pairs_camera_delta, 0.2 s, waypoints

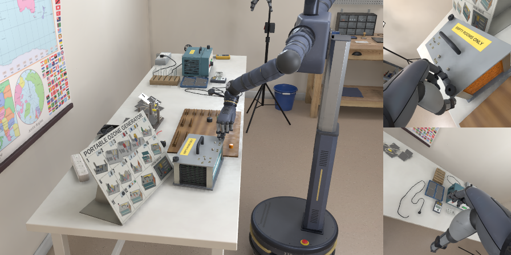R 431 -726 2423, 0 91 42, -94 -14 30, 96, tips 15 -12 123, 21 106 124, 4 106 125, -13 107 122, -28 104 102. L 136 36 1770, 0 91 42, 38 -39 84, 19, tips 13 -22 124, 18 -68 125, 7 -44 67, -10 -42 59, -22 -41 53. Base. Camera 909, 0 -91 -42

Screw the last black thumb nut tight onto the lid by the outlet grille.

R: position x=+0 y=+0 z=+0 | L: position x=-1 y=+0 z=+1 grip=+4 thumb thumb_x=+2 thumb_y=+1 thumb_z=+0 index index_x=-4 index_y=-9 index_z=+0 middle middle_x=-1 middle_y=+0 middle_z=+6 ring ring_x=+0 ring_y=+0 ring_z=+4 little little_x=+0 little_y=+0 little_z=+3
